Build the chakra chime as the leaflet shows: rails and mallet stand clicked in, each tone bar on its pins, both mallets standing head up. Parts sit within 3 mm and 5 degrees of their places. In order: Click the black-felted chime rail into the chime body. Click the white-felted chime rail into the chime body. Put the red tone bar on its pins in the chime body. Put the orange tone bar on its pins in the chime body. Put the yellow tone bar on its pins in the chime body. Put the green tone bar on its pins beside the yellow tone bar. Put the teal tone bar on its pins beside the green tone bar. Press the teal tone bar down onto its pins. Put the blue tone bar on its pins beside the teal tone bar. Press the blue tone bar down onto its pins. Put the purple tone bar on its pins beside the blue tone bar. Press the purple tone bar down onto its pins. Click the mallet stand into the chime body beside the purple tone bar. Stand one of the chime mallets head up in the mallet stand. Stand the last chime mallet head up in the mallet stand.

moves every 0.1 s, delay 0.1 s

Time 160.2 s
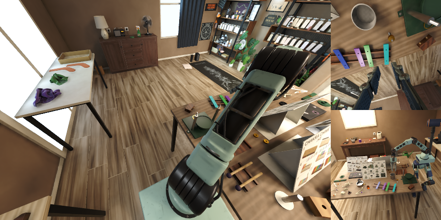C545 R618612408486587547404499473034e565530320

B533487491
B527490493
B522492494
B515494496
B508497498
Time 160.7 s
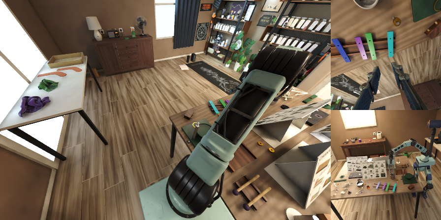C545 R618612408486587547404499473034e565530318

hold
hold
hold
hold
hold
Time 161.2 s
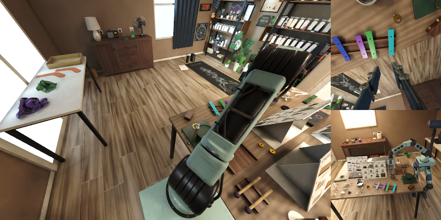C545 R618612408486587547404499473034e565530318

R502505501500501500505
R504511502
R507520503500502500500
R510527504500503500500
R512534505500504500500
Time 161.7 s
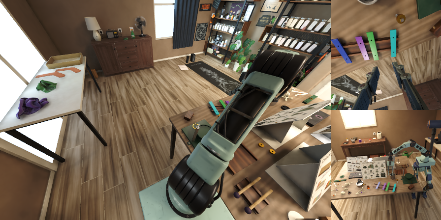C545 R621620409487587548403499476039e567534320

R514538506501505499500
R514540507501506499500
R512540507501506500500
R510536507501505500500
R509530506500504499500
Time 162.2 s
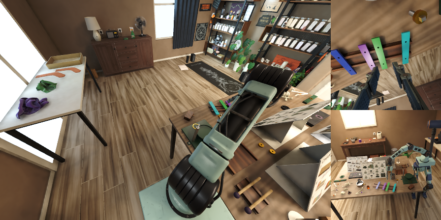C545 R627640412492587549401499485039e572543323

R506521504500503499500
R503514502
R502506501
hold
hold
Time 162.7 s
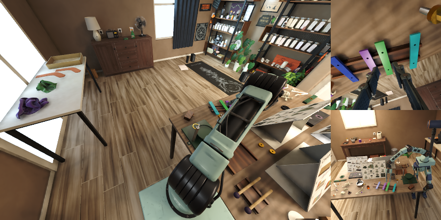C545 R630648414494587550401500488039e575550326

R499504502
R499509505
R499516509
R500520512
R499524514
R499524514
